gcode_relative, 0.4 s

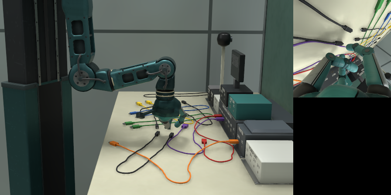R 300 206 44, -17 62 -77, -20 74 64, 32, tips 0 30 107, 19 11 152, -19 11 152. Base. Camera 953 -1044 480, -50 83 -23, 86 52 1

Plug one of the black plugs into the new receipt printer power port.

G91 G1 X0.1 Y0.0 Z-16.5 A0.0 B0.0 C-0.4 S31.6
